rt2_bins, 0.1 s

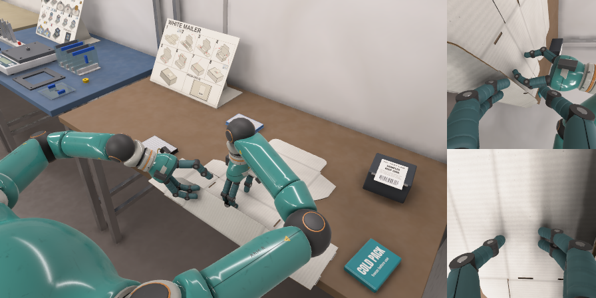R 568 -148 871, 6 -1 -100, -98 17 -6, 54, tips 0 -36 145, 12 35 146, -12 35 146. L 493 -60 936, 42 -73 -54, 26 -47 84, 54, tips 0 39 146, 12 -26 145, -12 -38 146. Base. Camera -74 -439 1577, 70 38 -60, 48 -88 1

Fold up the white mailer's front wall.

0 128 128 128 128 128 128 126 128 128 128 128 128 128 128 128 128 115 135 129 125 127 121 143 128 128 128 128 126 129 128 128 128 128 128 128
